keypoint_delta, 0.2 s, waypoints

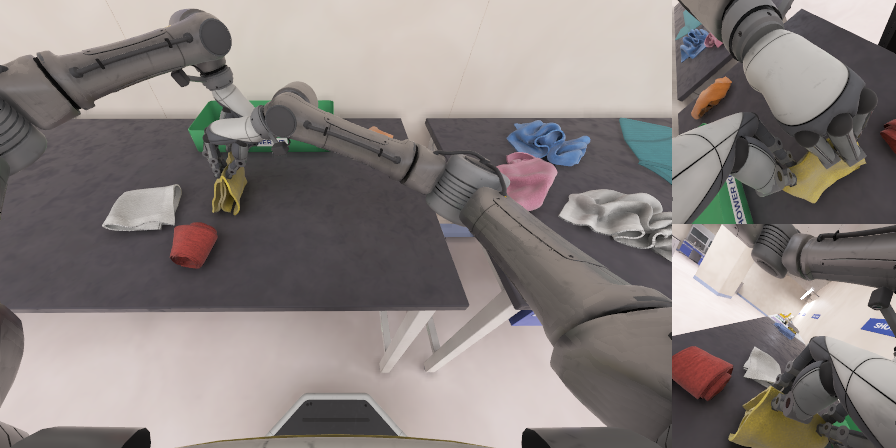R -260 353 466, -42 91 1, -91 -42 0, 4, tips 16 35 135, 26 55 136, 6 56 138, -11 51 132. L -251 355 558, -43 90 0, -90 -43 0, 2, tips 16 -36 135, 25 -53 135, 2 -54 134, -12 -48 130. Base. Head 0 49. Camera 482, 0 75 66, 100 0 0

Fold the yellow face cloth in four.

R543526500497499499505503499t506545477i492474486m500482489r500494497 L543527499505503501497499501t507452476i492524487m504511494r500503498 B500500500 E500500
